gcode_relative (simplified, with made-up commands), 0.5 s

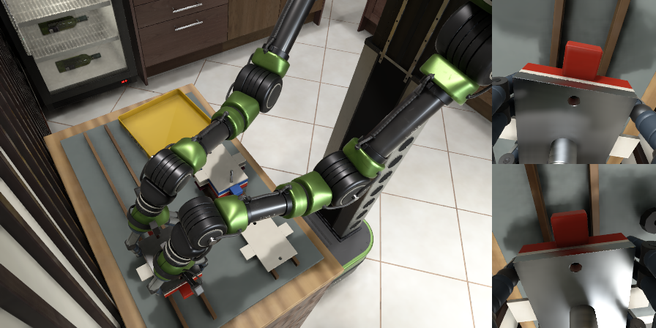R 705 49 939, -5 8 -100, -100 1 5, 90, tips 0 -53 146, 12 54 147, -12 54 147. L 703 151 938, -4 -9 -99, 99 9 -5, 90, tips 0 54 145, 12 -52 147, -12 -54 147. Base. Camera 784 466 1783, -37 -48 -80, -84 54 6

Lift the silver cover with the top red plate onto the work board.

T1 G91 G1 X-0.1 Y-0.7 Z-25.1 A0.0 B0.0 C0.0 S74.9
T2 G91 G1 X-0.2 Y-0.3 Z-25.2 A0.0 B0.0 C0.0 S75.3
